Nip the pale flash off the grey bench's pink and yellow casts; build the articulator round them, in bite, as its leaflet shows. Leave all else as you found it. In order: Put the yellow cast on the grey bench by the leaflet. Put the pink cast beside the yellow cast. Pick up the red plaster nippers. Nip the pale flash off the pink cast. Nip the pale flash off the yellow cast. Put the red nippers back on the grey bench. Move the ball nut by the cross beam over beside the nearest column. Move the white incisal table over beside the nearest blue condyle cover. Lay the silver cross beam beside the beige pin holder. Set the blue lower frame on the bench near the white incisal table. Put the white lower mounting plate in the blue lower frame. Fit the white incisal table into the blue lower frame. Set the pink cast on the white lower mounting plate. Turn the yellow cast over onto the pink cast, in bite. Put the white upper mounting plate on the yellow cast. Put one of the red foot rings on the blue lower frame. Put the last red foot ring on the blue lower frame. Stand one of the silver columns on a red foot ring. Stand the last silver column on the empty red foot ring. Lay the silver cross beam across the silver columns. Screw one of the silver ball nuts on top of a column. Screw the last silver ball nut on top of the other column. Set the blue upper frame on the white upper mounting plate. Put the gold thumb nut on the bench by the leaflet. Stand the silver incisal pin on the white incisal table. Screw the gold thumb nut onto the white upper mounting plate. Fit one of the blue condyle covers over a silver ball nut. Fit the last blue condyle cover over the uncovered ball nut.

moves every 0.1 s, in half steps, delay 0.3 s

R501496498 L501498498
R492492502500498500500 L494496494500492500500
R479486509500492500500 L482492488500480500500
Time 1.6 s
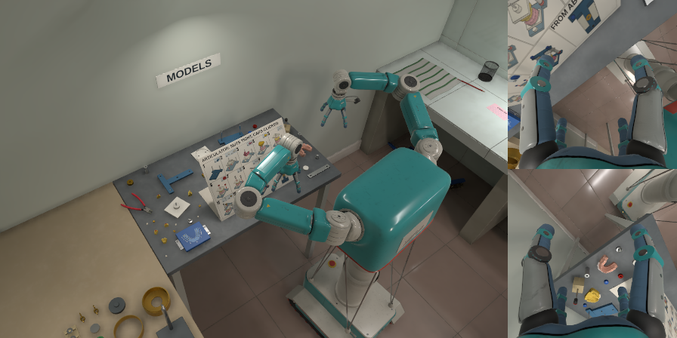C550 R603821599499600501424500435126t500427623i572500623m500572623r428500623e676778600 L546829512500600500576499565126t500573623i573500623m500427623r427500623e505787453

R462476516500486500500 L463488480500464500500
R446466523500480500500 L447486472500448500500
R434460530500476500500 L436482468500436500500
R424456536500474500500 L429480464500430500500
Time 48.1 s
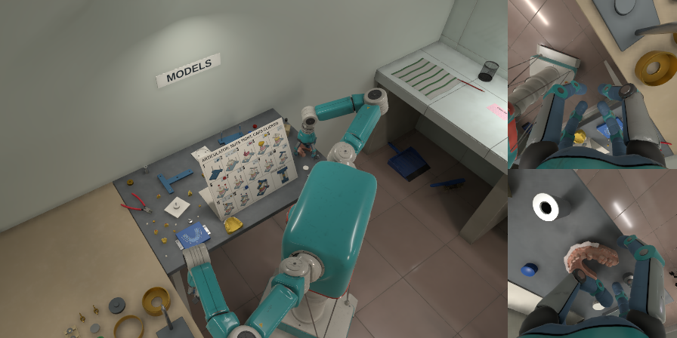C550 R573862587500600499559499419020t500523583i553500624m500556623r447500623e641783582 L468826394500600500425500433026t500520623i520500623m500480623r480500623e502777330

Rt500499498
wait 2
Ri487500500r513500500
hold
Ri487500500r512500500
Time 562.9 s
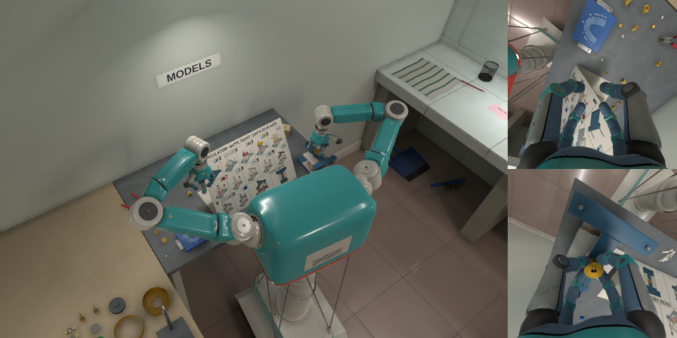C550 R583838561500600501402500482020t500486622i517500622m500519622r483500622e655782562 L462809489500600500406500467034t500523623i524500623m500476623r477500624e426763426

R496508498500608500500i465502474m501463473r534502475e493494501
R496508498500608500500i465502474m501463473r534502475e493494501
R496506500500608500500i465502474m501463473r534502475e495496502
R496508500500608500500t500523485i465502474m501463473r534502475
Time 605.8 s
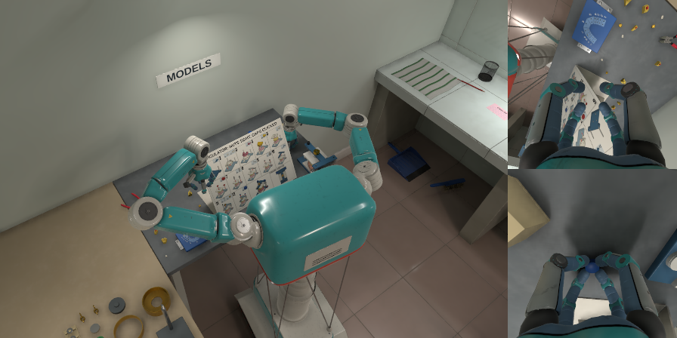C550 R552864592499600500499500400017t500485621i515500621m500515621r485500621e623809572 L462809489500600500406500467034t500523623i524500623m500476623r477500624e426764426

Ri498500500m500499500r501500500
R501502498t500499500i499500500m500501500r500500501
Ri501500501m500502501r499500501
R501502498t500498501m500502501r498500501
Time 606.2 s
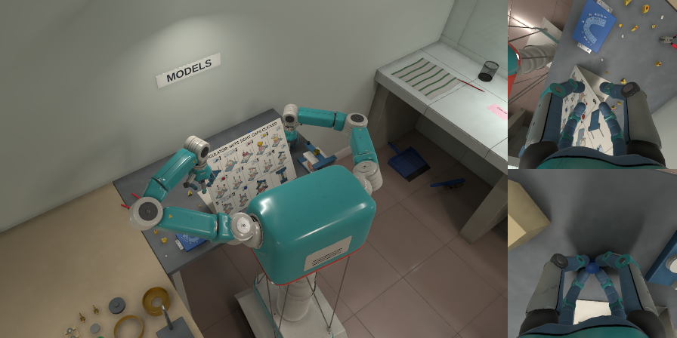C550 R553864592500600500499500400017t500485622i515500621m500515621r485500621e623809572 L462809489500600500406500467034t500523623i524500623m500476623r477500624e426763426

Ri502500501m500502501
R501504498
Rt500498501m500502501r498500501
Rm500501501
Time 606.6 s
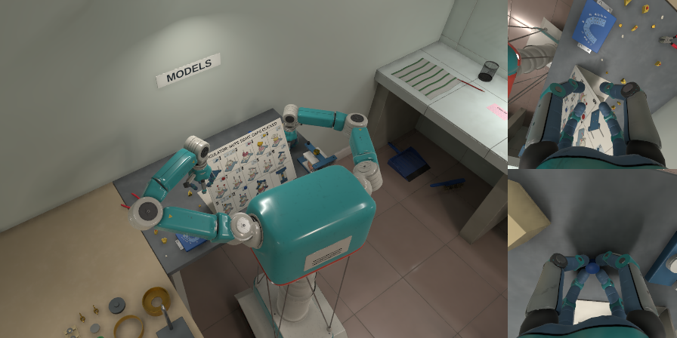C550 R553864592500600501499501400019t500484622i516500622m500517622r484500622e623809572 L462809489500600500406500467034t500523623i524500623m500476623r477500624e426764426

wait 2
Rt500501500i497500499m500497499r502500499
Rt500504498i493500497m500493497r506500497
Rr507500497
R501504498t500504499
hold
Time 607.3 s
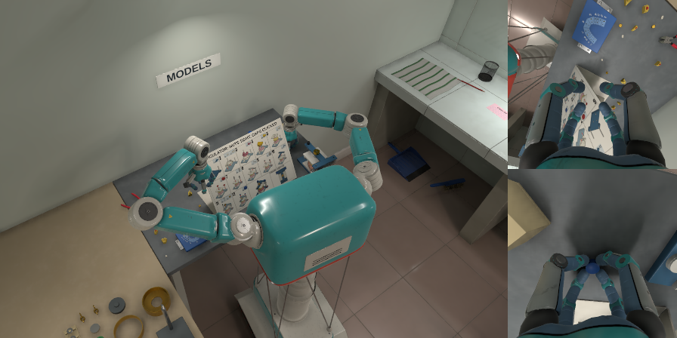C550 R553864592500600501499501400019t500484622i516500622m500516622r484500621e623809572 L462809489500600500406500467034t500523623i524500623m500476623r477500624e426764426

hold
R502486496
R502464496
R506436494e505466503
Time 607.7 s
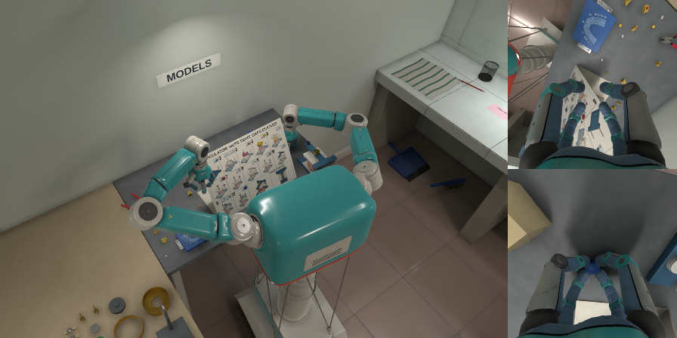C550 R553864593500600501499501400016t500486621i515500621m500515621r485500621e623809572 L462809489500600500406500467034t500523623i524500623m500476623r477500624e426764426

R514420487e512454502
R528410477
R540408467500502500500
R555416457
